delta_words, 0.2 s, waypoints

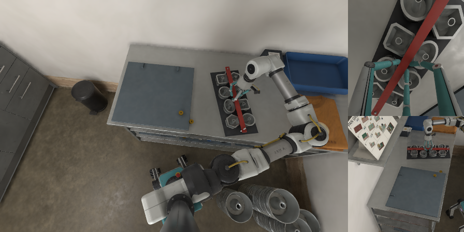R 384 856 461, 0 100 0, -99 0 -10, 25, tips 0 -25 199, 12 10 198, -13 10 198. Base. Camera 913, -1 93 36, 100 1 0

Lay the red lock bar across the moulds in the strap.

R down 6 close 14t500502500i499499500m501498500 B500500500
